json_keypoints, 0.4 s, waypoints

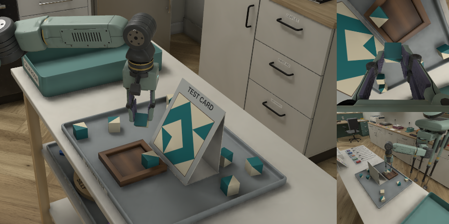R 787 49 141, 6 8 -100, -82 58 -1, 34. Base. Camera 334 -933 828, 40 74 -53, 89 -46 4
{"arm": {"points": [779.8, 39.5, 260.7, 809.4, 33.0, 141.5, 765.2, 64.3, 141.1]}, "base": [0.0, 0.0, 0.000]}

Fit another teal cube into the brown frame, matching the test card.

{"arm": {"points": [719.0, -20.9, 246.1, 760.9, -5.1, 134.3, 749.7, 11.5, 134.2]}}
